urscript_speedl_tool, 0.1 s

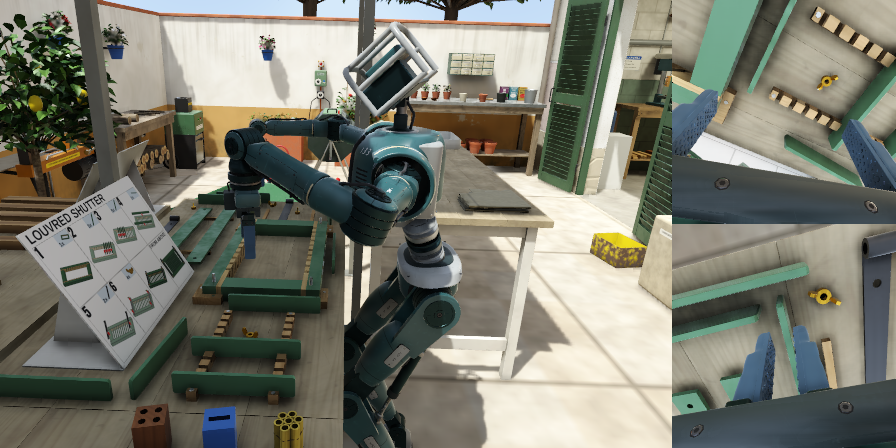R -281 476 1764, 0 100 1, 100 0 -3, 18. L -176 383 940, 0 100 0, 24 0 -97, 110. Base. Camera 569, 1 34 94, 100 -3 0

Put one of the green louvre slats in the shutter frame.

speedl(in_tool([-0.054, -0.005, 0.110, 0.00, 0.00, 0.00]), a=5) # right
rq_move(213) # right
speedl(in_tool([0.000, 0.000, 0.000, 0.00, 0.00, 0.00]), a=5) # left
rq_move(0) # left
set_base([0.003, 0.000, 0.00])
